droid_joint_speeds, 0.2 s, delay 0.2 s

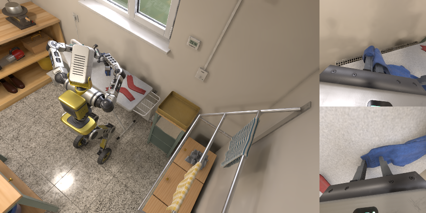R joints 103 -15 -109 54 -66 81 -62, 466 120 895, 0 0 -100, 80 60 0, 36. L joints -53 125 33 99 -51 0 -27, 601 261 959, 78 -43 -45, -53 -85 -10, 4. Torso joints 329. Base. Camera -514 -780 2195, 58 16 -80, 48 -86 18

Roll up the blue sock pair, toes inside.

[-0.04, -0.07, 0.00, -0.17, 0.01, 0.05, -0.08, 0.77, 0.00, 0.00, 0.00, 0.00, 0.00, 0.00, 0.00, 1.00, 0.000, 0.000, 0.000, 0.00]
